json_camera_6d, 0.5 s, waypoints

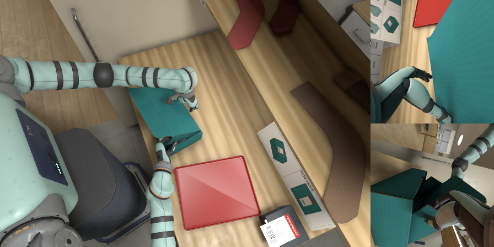R -45 65 834, 56 -41 72, -59 -81 0, 2, tips 13 32 103, 17 45 104, 5 46 103. L -13 -81 922, -46 5 88, -80 -45 -39, 81, tips 13 11 103, 18 -89 104, 3 -89 105. Base. Camera 912, 2 -40 -92
{"right": {"position": [-0.045, 0.065, 0.834], "rotation": [-0.581, 0.424, 0.695, -0.588, -0.809, 0.002], "gripper": 0.002, "thumb": [0.013, 0.032, 0.103], "index": [0.017, 0.045, 0.104], "middle": [0.005, 0.046, 0.103]}, "left": {"position": [-0.013, -0.081, 0.922], "rotation": [-0.381, 0.890, -0.250, -0.800, -0.453, -0.393], "gripper": 0.081, "thumb": [0.013, 0.011, 0.103], "index": [0.018, -0.089, 0.104], "middle": [0.003, -0.089, 0.105]}, "base": [0.000, 0.000, 0.000]}

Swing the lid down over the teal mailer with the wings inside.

{"right": {"position": [-0.070, 0.089, 0.801], "rotation": [-0.622, 0.456, 0.637, -0.569, -0.822, 0.032], "gripper": 0.009, "thumb": [0.013, 0.028, 0.105], "index": [0.017, 0.044, 0.105], "middle": [0.003, 0.051, 0.105]}, "left": {"position": [-0.013, -0.081, 0.922], "rotation": [-0.381, 0.890, -0.250, -0.800, -0.453, -0.395], "gripper": 0.081, "thumb": [0.013, 0.011, 0.104], "index": [0.018, -0.089, 0.104], "middle": [0.003, -0.089, 0.105]}, "base": [0.000, 0.000, 0.000]}
